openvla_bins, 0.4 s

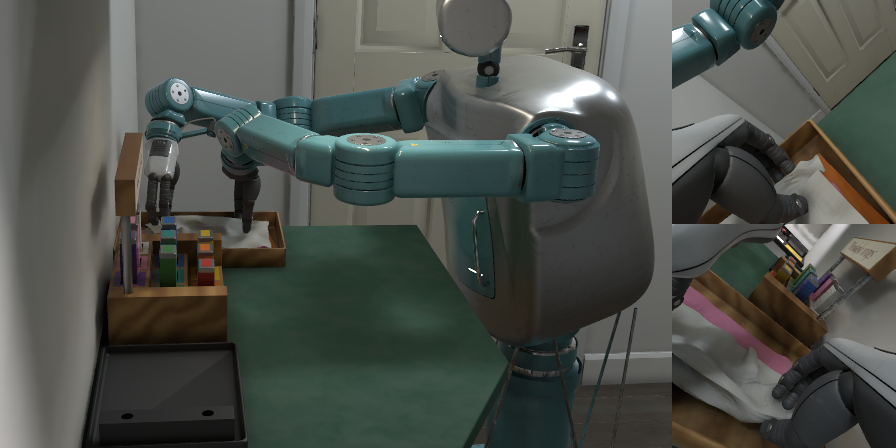R -308 -13 1785, -5 97 26, -7 25 -96, 23, tips 15 27 124, 21 66 125, 4 65 125. L -162 -5 1799, -4 94 33, 14 34 -93, 24, tips 15 -28 125, 21 -67 125, 4 -67 125. Base. Camera 1416, 4 -95 -32

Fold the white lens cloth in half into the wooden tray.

129 125 125 128 128 128 71 128 128 128 128 128 128 128 128 128 129 124 124 128 128 128 69 128 128 128 128 128 128 128 128 128 128 128 128
